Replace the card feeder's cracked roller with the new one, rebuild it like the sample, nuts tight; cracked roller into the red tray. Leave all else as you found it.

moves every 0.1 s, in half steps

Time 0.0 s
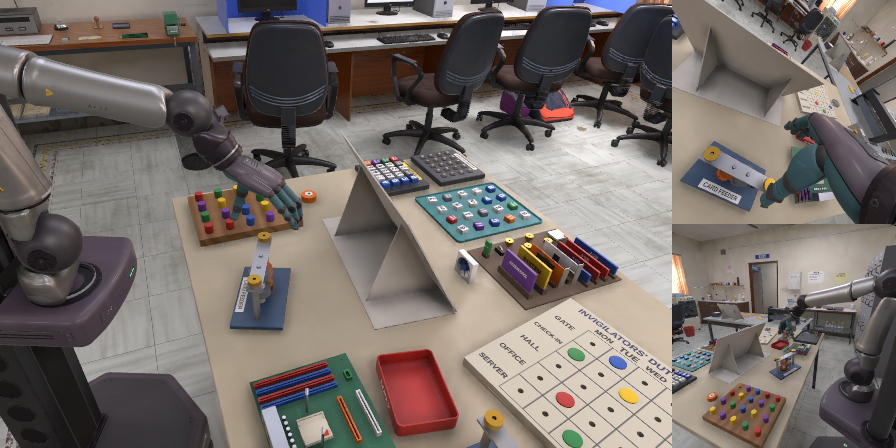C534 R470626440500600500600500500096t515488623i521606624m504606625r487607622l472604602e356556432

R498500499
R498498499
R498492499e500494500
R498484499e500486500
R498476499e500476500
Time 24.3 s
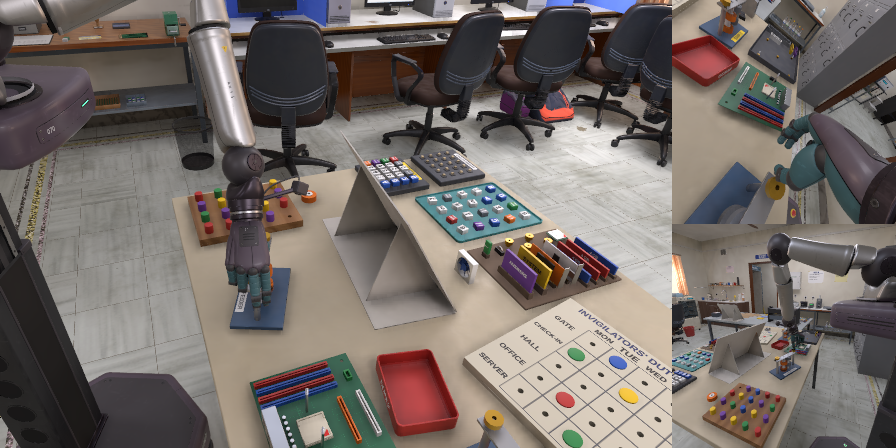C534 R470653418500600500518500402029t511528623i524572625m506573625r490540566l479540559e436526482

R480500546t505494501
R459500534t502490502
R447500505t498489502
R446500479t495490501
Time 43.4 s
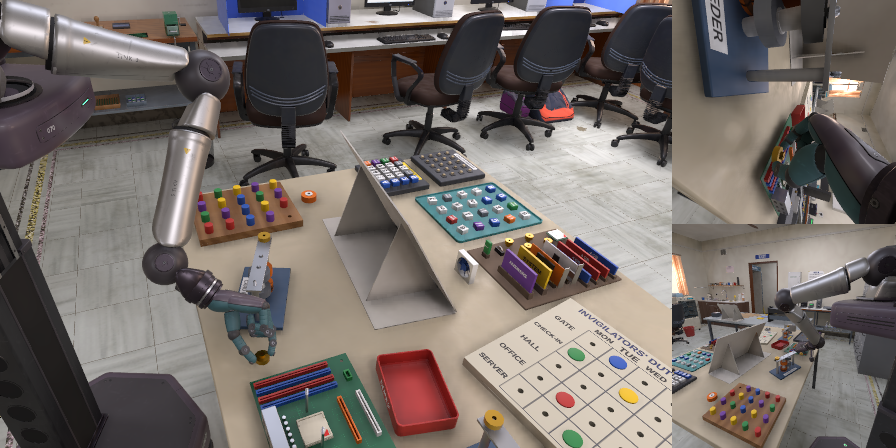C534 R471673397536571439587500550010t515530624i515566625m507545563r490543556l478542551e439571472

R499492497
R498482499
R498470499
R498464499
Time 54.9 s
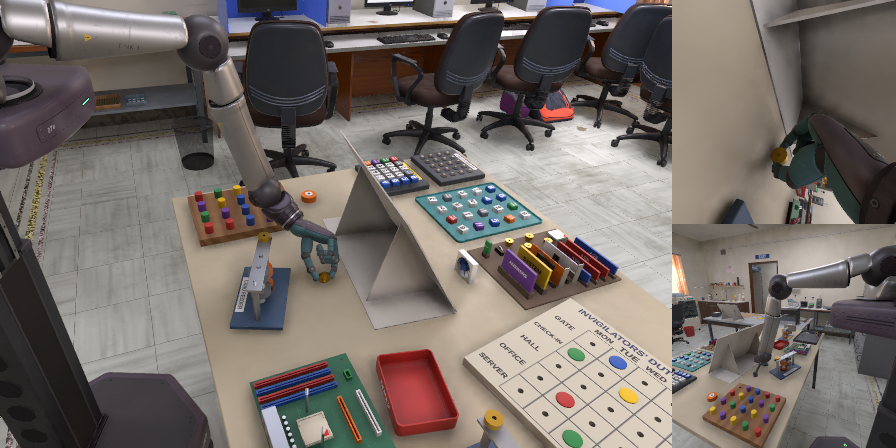C534 R499681462518571432597500525011t515528624i515564625m507544571r490540563l479540557e438558481

Rm500500497r500500497
R498496499m500500497r500500497l500500498
R498490499m500500497r500500497l500500498
R498482499
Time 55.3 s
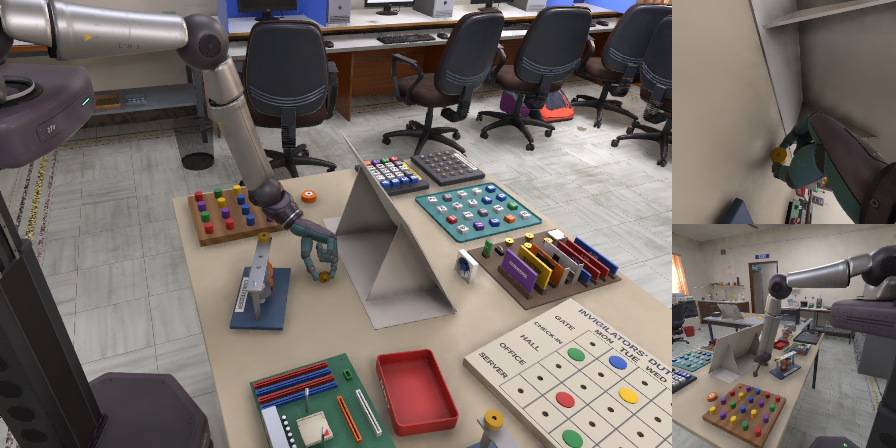C534 R499680462518571432597500525011t515528624i515564625m507544568r490540559l479540554e438557481

R499468497m500500497r500501497l500501498
R499458497
R499456497t502511497m500500497l500501498
R498464499
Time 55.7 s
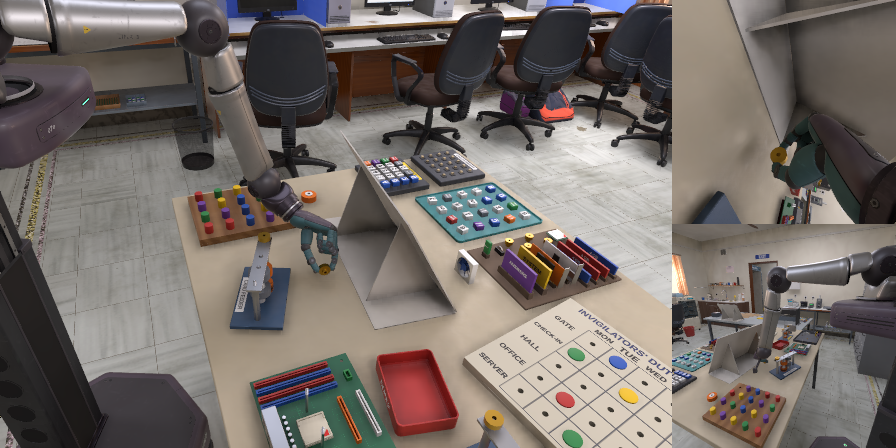C534 R499674462518571432597500525011t515528624i515564625m507544564r490541557l478541552e438551482

R498476499m500501498r499501499
R498488499
R497496497
Rr500502499
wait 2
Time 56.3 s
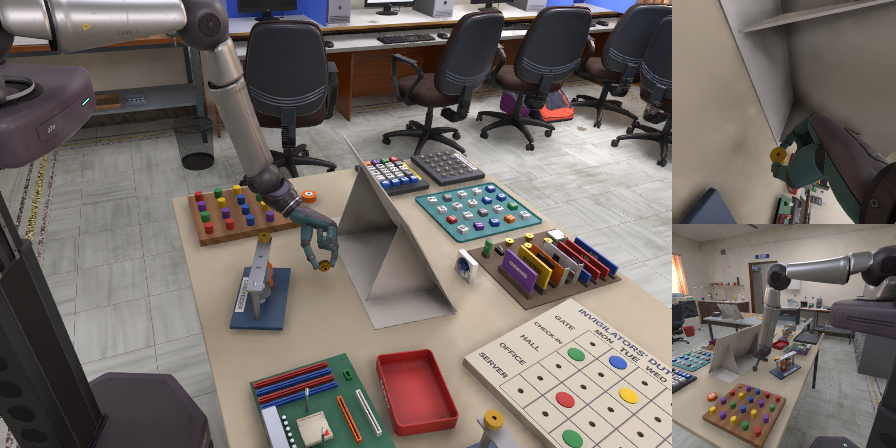C534 R499672462518571432597500525011t516528624i515564625m507545563r490543556l478541551e438548482

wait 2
Re517498472
Re536500439
Re549506410
Re547508398
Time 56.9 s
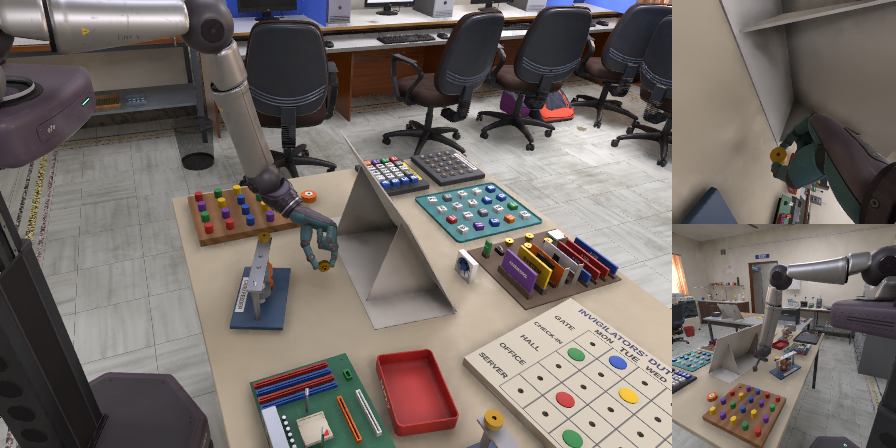C534 R499672462518570431597500525011t516528624i515564625m507545563r490543556l478541551e443548474

Re541518396
R498498499500498500500e534528399
Re526532397
Rt500511497e519540398
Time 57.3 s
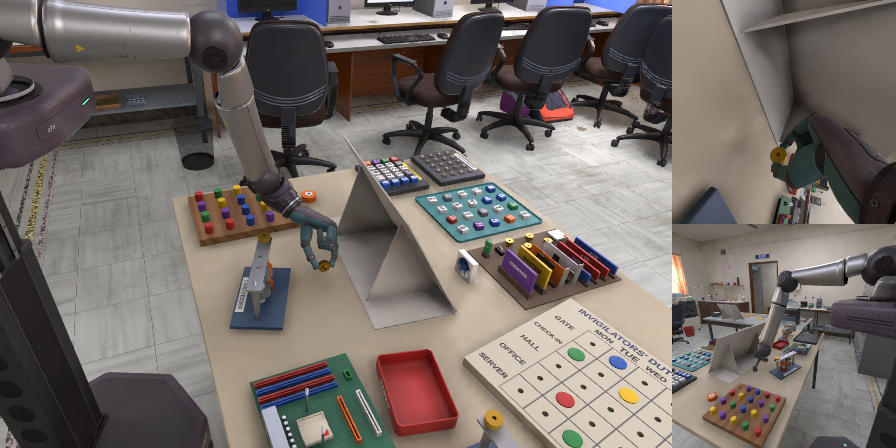C534 R499672462518570431597500526011t516528624i515564625m507545563r490543556l478541551e449552456

Re512548400
Re504554403
Re497562407
R500496494508500501500e494548408
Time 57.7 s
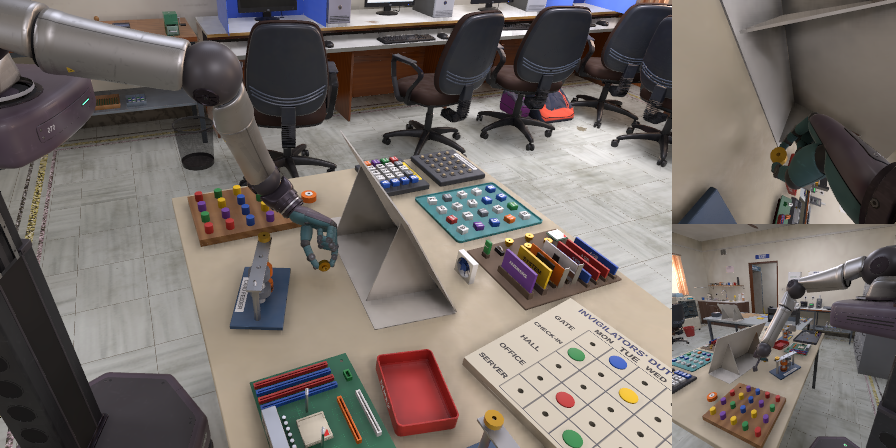C534 R499672463518570431597500526011t515528624i515564625m507545563r490543556l478541551e451560440

R503486482526500505500
R505478465551500513500
R506476451583500523500e479444312
R506482440606500530500e447458277
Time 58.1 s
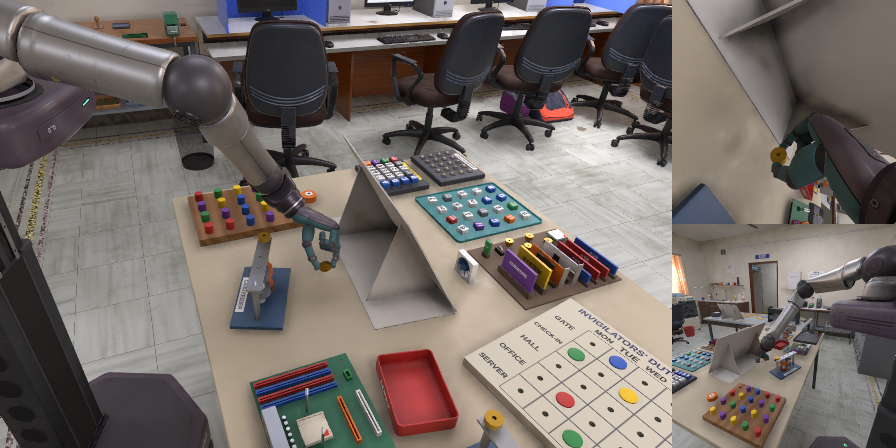C534 R500670459513586451597500526011t515528624i515564625m507545563r490543556l478541551e450558418

R506490438618500532500e419486279
R506498440618500532500
R505506448611500529500
R506514455605502527500
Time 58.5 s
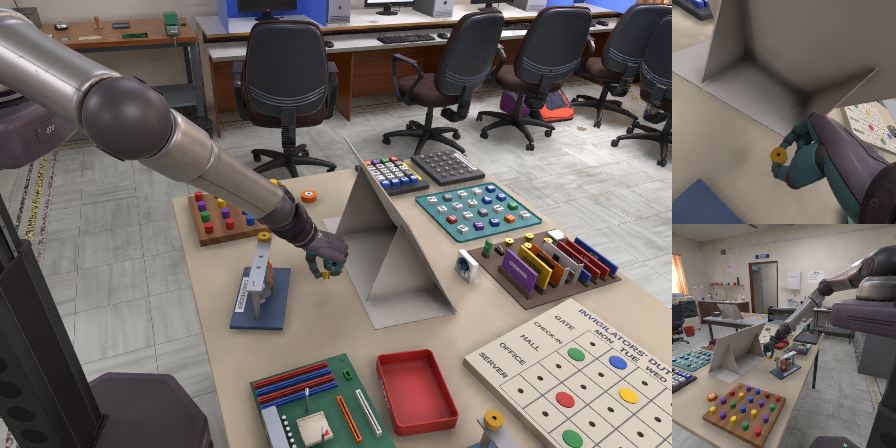C534 R500671451495599515597501526011t515528624i515564625m507545563r490543556l478541551e437557386

R503524463598502524500
R505534470586502522500e491572518
R501538479570500518500e497586537
R500536489543498510500e500570540
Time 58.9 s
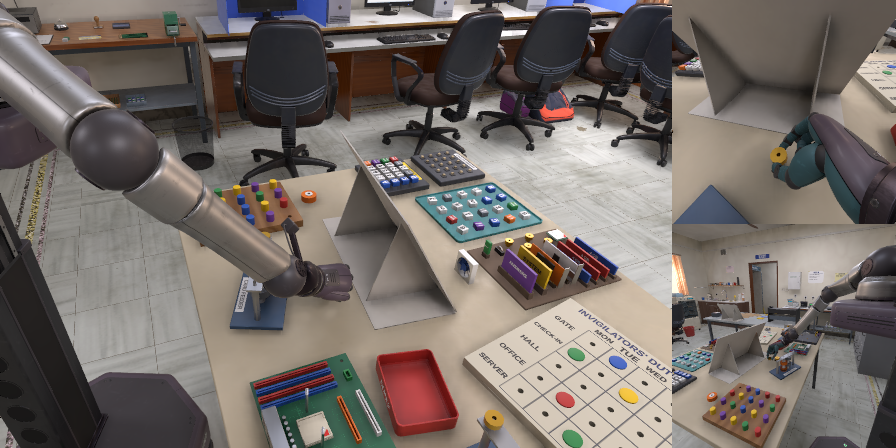C534 R501675448484577562597500525011t515528624i515564625m507545563r490543556l478541551e434568386

R495530496
R496522500506500500500
R497516501
hold
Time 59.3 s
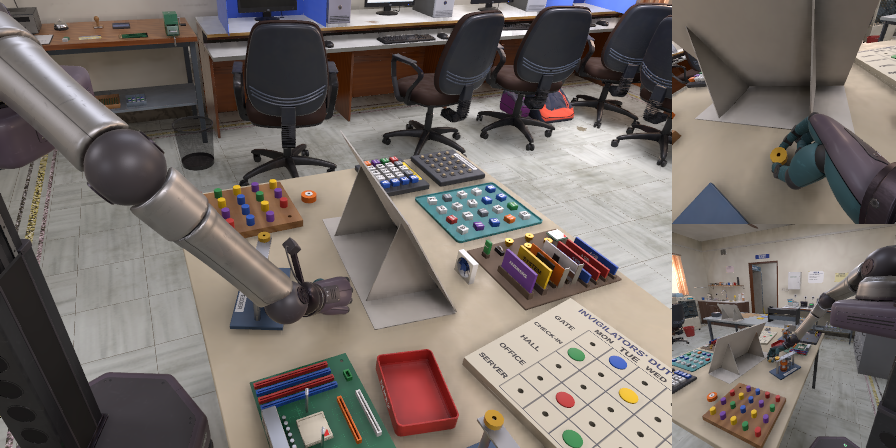C534 R501680448482571568597500526011t515528624i515564625m507545563r490543556l478541551e433575390

R500502500
R498500499
hold
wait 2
Re509494510
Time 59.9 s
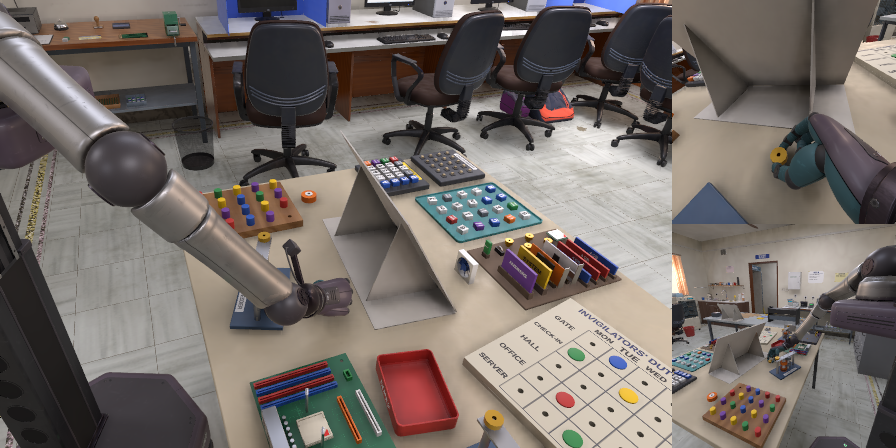C534 R501680448482571568597500526011t515528624i515564625m507545563r490543556l478541551e433575390

hold
Re518486520
R500500500
R500502500
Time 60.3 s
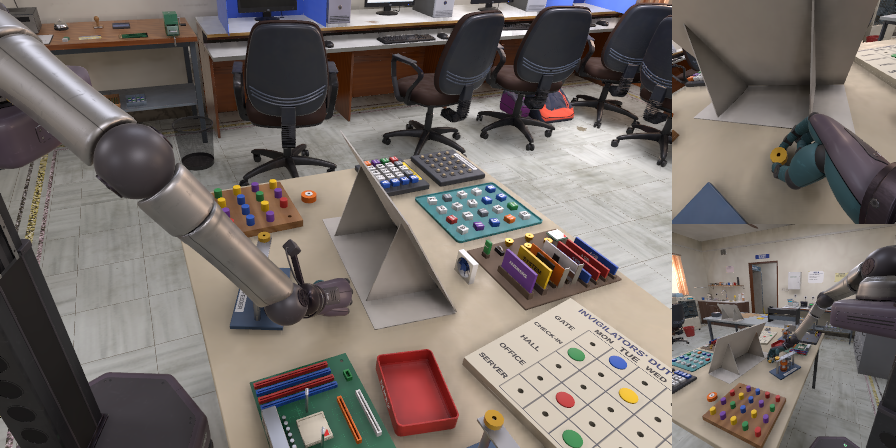C534 R501680448482571568597499526011t515528624i515564625m507545563r490543556l478541551e435573392

R498506499
R496510500
R497510501
R498510499
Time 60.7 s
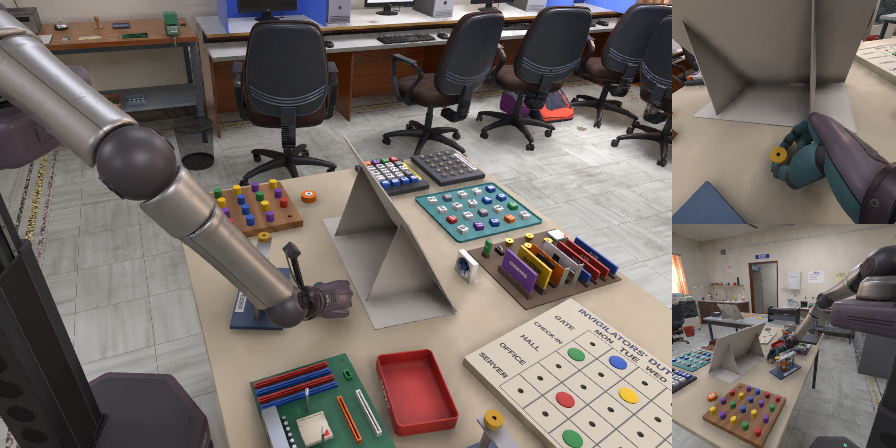C534 R501682448482571568597499526011t516528624i515564625m507545563r490543556l478541551e435575394

R498498499
hold
hold
hold
